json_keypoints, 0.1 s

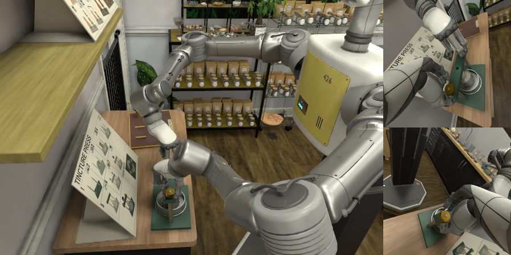R 554 -106 930, 0 0 -100, -58 82 0, 43, tips 14 21 134, 26 80 136, 7 80 135, -11 43 71. L 566 45 930, -1 1 -100, -58 82 2, 42, tips 14 -21 134, 25 -80 135, 7 -80 136, -11 -43 71. Base. Camera 611 691 1600, -14 -82 -56, -99 15 2
{"right": {"points": [553.9, -105.3, 1049.5, 571.9, -131.2, 929.6, 535.5, -79.9, 929.5], "thumb": [13.7, 21.3, 134.2], "index": [25.8, 80.5, 135.7], "middle": [7.0, 80.2, 135.1], "ring": [-10.6, 43.4, 71.2]}, "left": {"points": [567.4, 43.7, 1049.7, 548.3, 70.9, 930.3, 584.1, 19.9, 929.2], "thumb": [13.8, -21.5, 134.2], "index": [25.5, -80.0, 135.5], "middle": [7.2, -79.9, 135.7], "ring": [-10.6, -43.3, 70.9]}, "base": [0.0, 0.0, 0.000]}

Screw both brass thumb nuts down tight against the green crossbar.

{"right": {"points": [554.4, -102.6, 1047.8, 582.0, -118.1, 927.9, 526.3, -89.7, 927.7], "thumb": [13.6, 21.1, 134.1], "index": [25.9, 80.6, 134.9], "middle": [7.0, 80.6, 135.1], "ring": [-10.7, 44.1, 70.4]}, "left": {"points": [568.8, 44.7, 1047.9, 540.5, 60.2, 928.2, 595.8, 30.5, 927.7], "thumb": [14.0, -22.2, 134.3], "index": [25.5, -80.6, 135.5], "ring": [-10.6, -43.2, 70.3]}, "base": [0.0, -0.1, 0.000]}
